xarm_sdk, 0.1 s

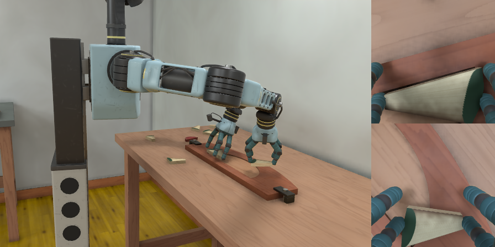R 536 -168 76, 15 31 -94, 89 -46 -1, 62, tips 19 -39 131, 19 39 131, -19 40 131, -19 -39 131. L 437 28 45, -38 3 -93, 9 100 -1, 102, tips 19 59 131, 19 -59 131, -19 -60 131, -19 60 131. Base. Camera -45 -1206 453, 27 94 -22, 96 -27 3
right.set_servo_cartesian([536.3, -167.9, 75.7, -179.5, -20.1, 62.2])
right.set_gripper_position(468)
right.move_thumb(18.6, -39.0, 131.0)
right.move_index(18.6, 38.8, 131.2)
right.move_middle(-18.6, 39.5, 131.3)
right.move_ring(-18.6, -39.5, 131.2)
left.set_servo_cartesian([437.2, 28.5, 44.9, -179.5, -22.2, 174.5])
left.set_gripper_position(777)
left.move_thumb(18.6, 59.2, 131.4)
left.move_index(18.6, -59.1, 130.9)
left.move_middle(-18.6, -60.0, 131.0)
left.move_ring(-18.6, 59.9, 131.0)
base.move(0.0, 0.0, 0.0)

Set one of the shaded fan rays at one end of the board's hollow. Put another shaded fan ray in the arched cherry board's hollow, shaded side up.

right.set_servo_cartesian([536.2, -168.0, 75.8, -179.5, -20.1, 62.2])
right.set_gripper_position(470)
right.move_thumb(18.6, -39.2, 131.1)
right.move_index(18.6, 38.5, 131.5)
right.move_middle(-18.6, 29.7, 130.4)
right.move_ring(-18.6, -29.5, 130.3)
left.set_servo_cartesian([437.3, 24.1, 41.3, -179.5, -22.1, 174.5])
left.set_gripper_position(780)
left.move_thumb(18.6, 59.7, 131.0)
left.move_index(18.6, -59.4, 130.9)
left.move_middle(-18.6, -49.1, 133.1)
left.move_ring(-18.6, 49.0, 133.1)
base.move(-0.1, 0.1, 0.0)
